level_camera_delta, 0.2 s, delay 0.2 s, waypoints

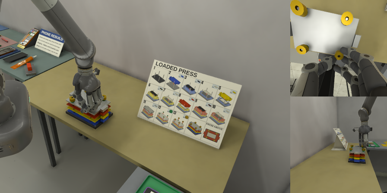R -215 679 839, -1 100 -4, 91 -1 -42, 13, tips 0 -18 174, 30 13 178, 0 18 178, -30 -4 172. Base. Camera 794, 4 58 81, 100 -7 0

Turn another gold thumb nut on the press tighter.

R498500502500548501488t500525488i500483493m500483494r500500500 B500500500
